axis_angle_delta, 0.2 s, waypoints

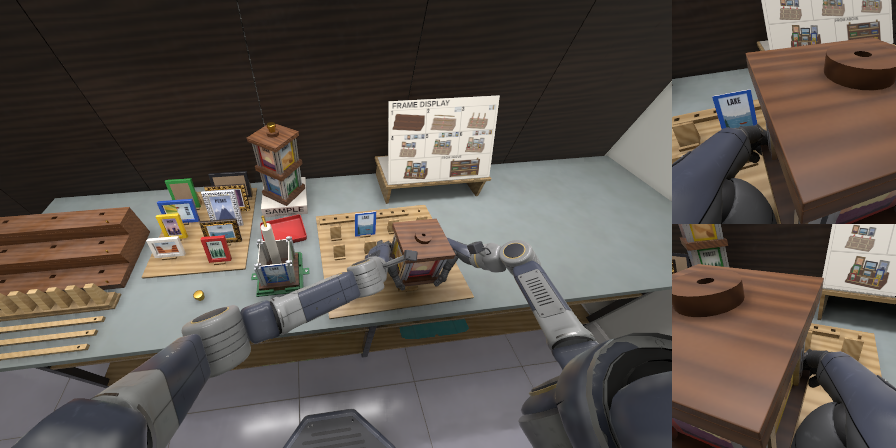R 503 -333 116, -2 59 -81, 100 2 -1, 96, tips 14 -20 118, 20 116 117, 3 115 119, -13 113 118, -29 110 98. L 502 -238 116, 0 -56 -83, -100 0 0, 96, tips 14 19 118, 20 -117 117, 3 -116 119, -12 -114 117, -29 -111 98. Base. Head -7 48. Camera 113 -13 777, 66 -8 -75, -12 -99 0

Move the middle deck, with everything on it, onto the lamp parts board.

right position: 0.0 0.0 -3.1; rotation: -0.54 -0.40 0.74 0.7; thumb: -0.1 2.5 0.6; index: 0.0 -2.2 0.7; middle: 0.2 -1.2 0.2; ring: 0.0 0.0 0.0; little: 0.0 0.1 0.0
left position: -0.1 -0.1 -3.1; rotation: -0.10 -0.05 -0.99 0.6; thumb: -0.1 -2.5 0.6; index: 0.1 1.8 0.6; middle: 0.1 1.3 0.3; ring: 0.0 0.0 0.0; little: 0.0 0.0 0.0
base: 0.0 0.0 0.0
